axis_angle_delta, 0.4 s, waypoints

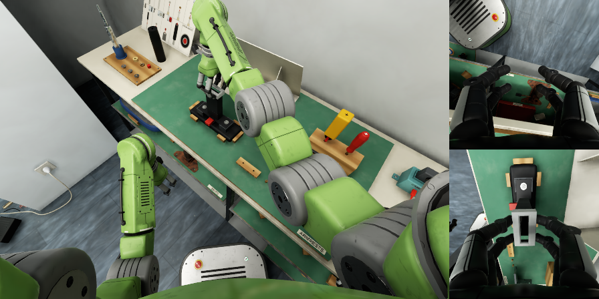R 664 -29 204, -1 0 -100, 68 -74 -1, 31, tips 19 -23 146, 18 24 146, -18 24 145, -18 -23 146. L 402 197 11, 0 0 -100, 55 83 0, 46, tips 18 31 147, 18 -31 147, -18 -31 147, -18 31 146. Base. Camera 101 -6 747, 50 -5 -86, -10 -99 0

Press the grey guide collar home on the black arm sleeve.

right position: 0.0 0.1 -1.1; rotation: 0.53 -0.64 0.55 0.8; gripper: 1.6; thumb: 0.0 3.3 -1.6; index: 0.0 -4.7 -2.8; middle: 0.0 -4.6 -2.7; ring: 0.0 4.6 -2.8
left position: 0.0 0.0 0.0; gripper: 4.6; thumb: 0.0 0.0 0.0; index: 0.0 -0.1 0.0; middle: 0.0 -0.1 0.0; ring: 0.0 0.1 0.0
base: 0.0 0.0 0.0
